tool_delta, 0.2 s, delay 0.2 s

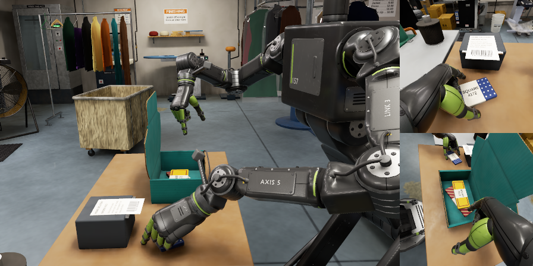R -27 288 1106, 36 93 5, -59 26 -77, 62, tips 15 -6 124, 15 100 125, 6 44 74, -10 40 66, -22 39 60. L -92 445 677, -24 85 48, 89 0 45, 56, tips 16 1 125, 15 -97 126, 6 -43 74, -10 -40 66, -21 -39 60. Base. Camera 458, -1 28 96, 100 2 0

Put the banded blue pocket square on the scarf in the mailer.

R500500500500500500499t500500501i500500500m500500500r500500499l500500499 L501500500500500500482t499486500i500516499m500500497r500500498l500500498 B500500500
